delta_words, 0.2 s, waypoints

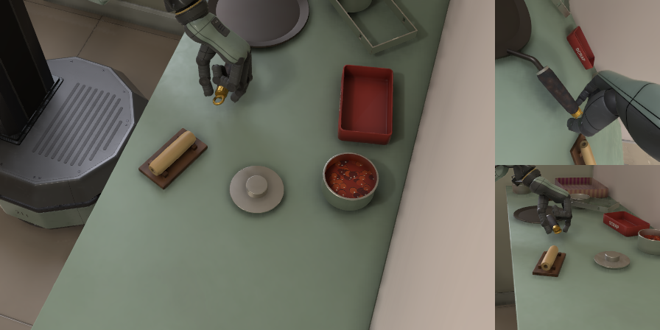R -48 1073 841, -12 90 -41, 96 1 -27, 20, tips 19 29 148, 20 84 149, 8 52 89, -13 48 79. Camera 1122, 0 85 53, 100 0 0

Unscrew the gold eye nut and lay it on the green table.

R right 2 away 1 tipaway 4 tipleft 15t500500500i500500501m500500500r500501500
